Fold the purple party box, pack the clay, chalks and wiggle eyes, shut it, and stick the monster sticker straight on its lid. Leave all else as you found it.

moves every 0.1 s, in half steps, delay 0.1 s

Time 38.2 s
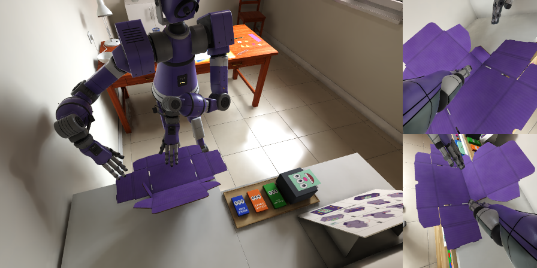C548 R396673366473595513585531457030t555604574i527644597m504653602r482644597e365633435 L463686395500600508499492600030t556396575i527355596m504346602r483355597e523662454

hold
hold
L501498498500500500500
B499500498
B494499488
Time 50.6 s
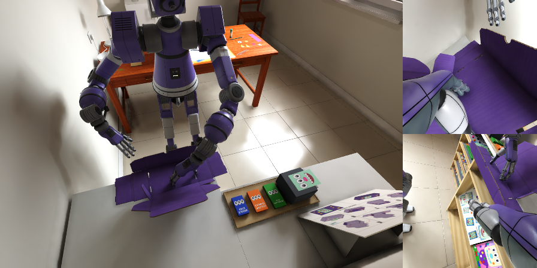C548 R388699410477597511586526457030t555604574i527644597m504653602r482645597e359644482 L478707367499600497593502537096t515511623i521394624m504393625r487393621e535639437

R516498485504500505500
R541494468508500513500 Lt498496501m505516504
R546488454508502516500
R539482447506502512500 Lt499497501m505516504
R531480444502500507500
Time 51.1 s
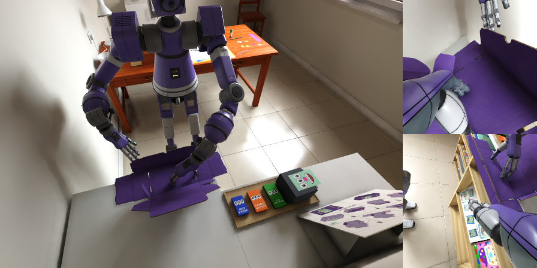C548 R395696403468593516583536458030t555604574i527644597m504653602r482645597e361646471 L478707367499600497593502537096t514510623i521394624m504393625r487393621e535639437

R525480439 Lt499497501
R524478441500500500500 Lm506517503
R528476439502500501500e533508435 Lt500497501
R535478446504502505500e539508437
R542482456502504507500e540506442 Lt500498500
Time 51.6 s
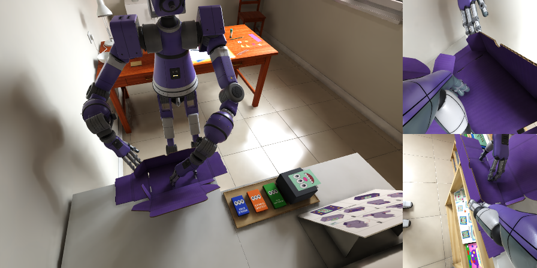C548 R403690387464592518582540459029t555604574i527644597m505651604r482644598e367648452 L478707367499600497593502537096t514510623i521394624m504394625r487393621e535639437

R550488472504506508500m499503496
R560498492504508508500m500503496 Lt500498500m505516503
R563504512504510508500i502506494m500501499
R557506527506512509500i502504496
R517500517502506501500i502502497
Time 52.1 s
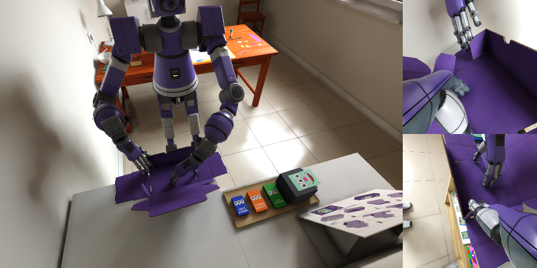C548 R417688385458587525574549454030t555604574i526644597m504654601r482645598e378650441 L478707367499600497593502537096t515510623i521394624m505394625r487393621e535639437

R466490492494496491500m500499501 Lt501498500
R430498481489496482500 Lm503516503
R419512482486500475500i501503496
R415524487483504473500i500502498e454494566 Lm503516504
R415528490483508473500e465498568
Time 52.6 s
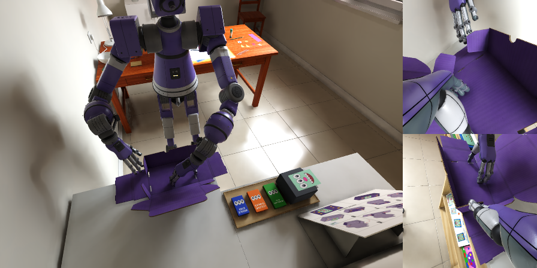C548 R405689383471594518580534450030t555604574i527644597m504653602r482645598e371649448 L478707367499600497593502536096t515510622i521394624m505394625r487393621e535639437

R439522495487506481500i500501498
R475510497 Lt502498501
Ri500499500 Lm503516503
Ri500499502
hold
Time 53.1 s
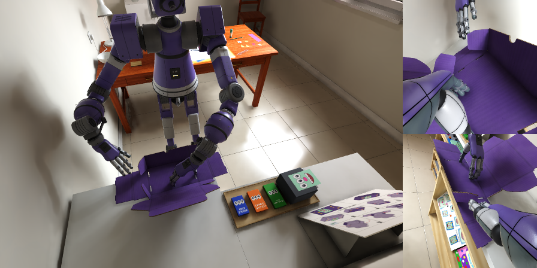C548 R395693382483598511581520445030t555604574i527645595m504653602r482645598e366648458 L478707367498600497593503536096t515510623i521394624m505394626r487393621e535639437

R500500497i500499501 Lm503515503
Ri500500499
hold
Ri500502497 Lt503498501
Lm503514503
hold
Ri500502497 Lt503498500m502514503
R499506502500502497500
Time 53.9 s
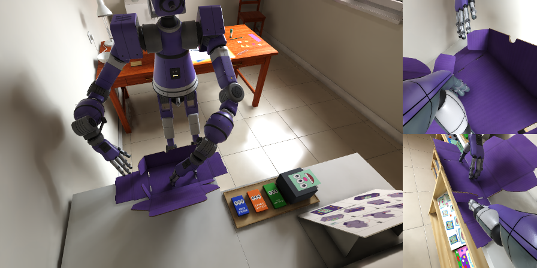C548 R395692382482598511581521446029t555604574i526641600m504653602r482645598e366648458 L478707367498600497593502536096t515510623i521394624m504394625r487393621e535639437

R491530528493506490500
R483556560484510478500
R479568569482510474500
R478568561484510478500 Lm503514503
R486566542487508483500e530520567
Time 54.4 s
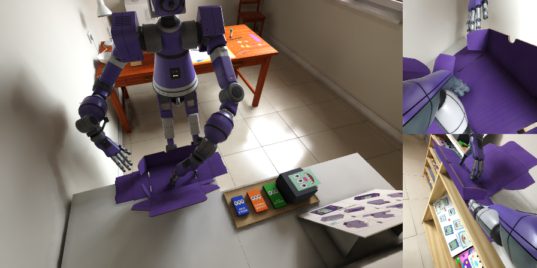C548 R393702392497600502579504439028t555604574i526641600m504653602r482645597e366651476 L478707367499600497593502536096t515510622i521394624m503394625r487393621e535639437

R495560521492504491500 Lm503513503
R503552502496502495500
R507546490498500496500
R512532477
R518516466 Lm504513503
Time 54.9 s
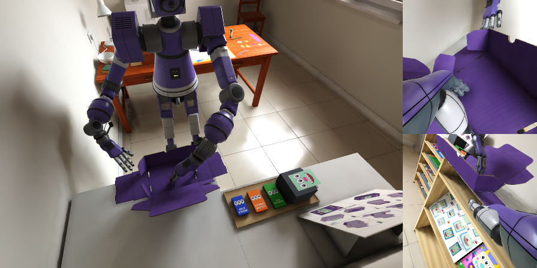C548 R392717397507600495577491436028t555604574i526641600m504653602r482645597e373656484 L478707367499600497593502536096t516510622i521394624m504394625r487393621e535639437

R522506457
R522500454498500503500
R516482465482502514500
R507464483465504527500r500502498
R502460494457506535500r500501499e526508569
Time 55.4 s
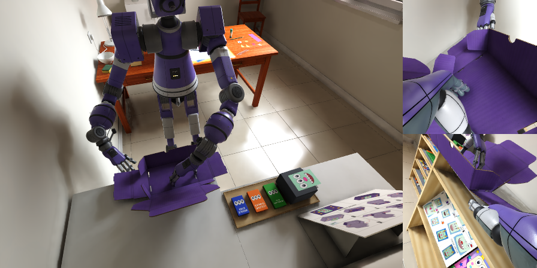C548 R396718388502599489577492437028t555604574i526641600m505652603r482644598e376658477 L478707367499600497593502536096t516510622i521394624m504394625r487393621e535639437

R499466494452506539500m499502498
R501474488453506537500 Lt501498501
R503478482460508530500m500502498
R508476476476512512500m499502498
R511474471492514494500m499502498 Lm503512503
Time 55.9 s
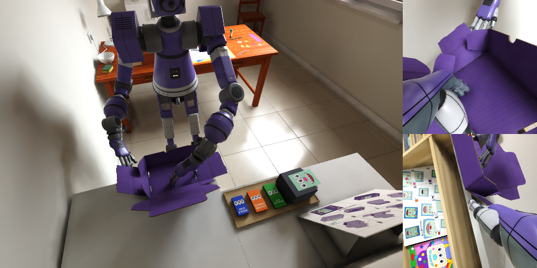C548 R395709384470583452576490436028t555604574i526641600m505653603r482645597e386661493 L478707367499600497593502536096t516510623i521394624m504394625r487393621e535639437

R516468475507516473500m499502498
R519462484518516456500m500502497
R526460492519516450500m500502497e515510473
R534464498516516447500m500499501e521510481
R539468501513514448500i501503496e513506489
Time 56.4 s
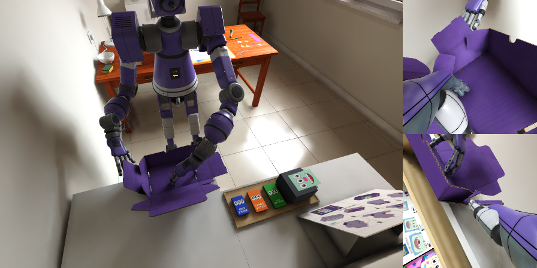C548 R401699379487591461560476424029t555604574i526641601m504654602r482645597e393665487 L478707367499600497593502536096t516510623i521394624m504394625r487393621e535639437

R538472503513512452500i501503495m500499500e494498495
R524482501508508469500i501504495e488496499 Lt501499500
Ri501504494m500499500
Ri502504494m500499500
R501502498i502504493m500504495
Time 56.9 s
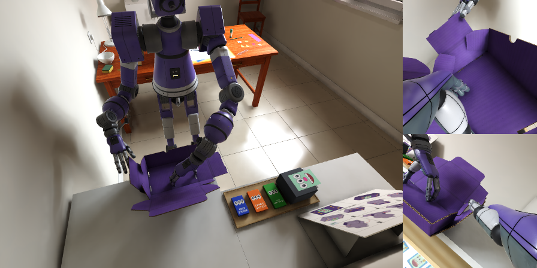C548 R409693380516594470543466416027t555604574i526641600m504649607r482645597e393665486 L478707367499600497593502536096t516510623i521394624m504394625r487393621e535639437

Ri502504493
Ri502504493
Ri502504492 Lt500498500
Ri502505491 Lm503511503
Ri502505491
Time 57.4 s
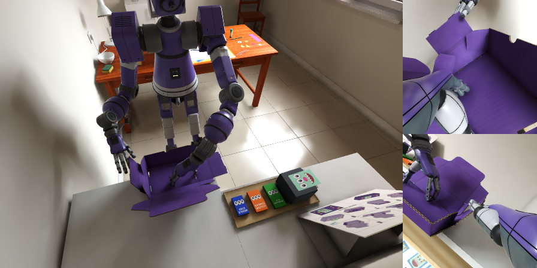C548 R410693380516594470543466416029t555604574i527644597m504650606r482645597e393665486 L478707367499600497593502536096t516510623i521394624m504394625r487393621e535639437

Ri501501496m500499500
Ri501501498m500503496 Lm503512504
Ri500497505m500505494
Rt511493504i499495509m500505494r500499501
Rt523468521i497481522m500491507r501494506
